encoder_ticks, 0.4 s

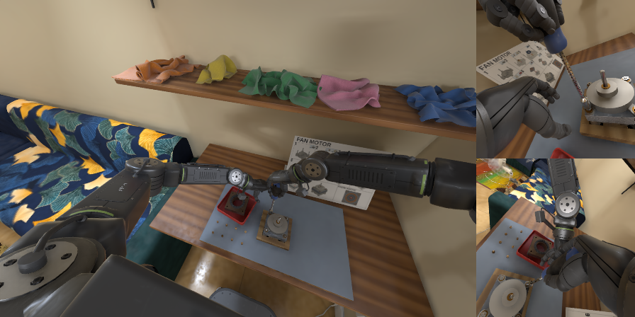R joints 96 25 -118 96 105 -32 -11, 476 3 246, -12 -5 -99, 29 95 -8, 18, tips 13 23 104, 20 51 106, 5 56 105, -9 36 47, -18 35 43. L joints 60 35 -95 81 109 -19 -33, 516 36 127, -8 -32 -94, -58 78 -22, 49, tips 13 -8 104, 20 -70 106, 5 -70 105, -8 -34 55, -18 -33 50. Torso joints 841. Base. Camera 130 26 753, 66 23 -71, 33 -94 0
3139,2336,701,3146,3244,1684,1928,18,13,23,104,20,51,106,5,56,105,-9,36,47,-18,35,43,2726,2447,971,2966,3292,1827,1676,49,13,-8,104,20,-70,106,5,-70,105,-8,-34,55,-18,-33,50,841,0,0,2048

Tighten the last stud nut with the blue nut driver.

3101,2356,744,3294,2635,1521,2884,3,13,33,102,20,48,104,5,46,101,-8,36,47,-18,35,43,2726,2446,971,2965,3293,1827,1675,50,13,-9,105,20,-70,106,5,-70,105,-8,-34,55,-18,-33,50,841,0,0,2048
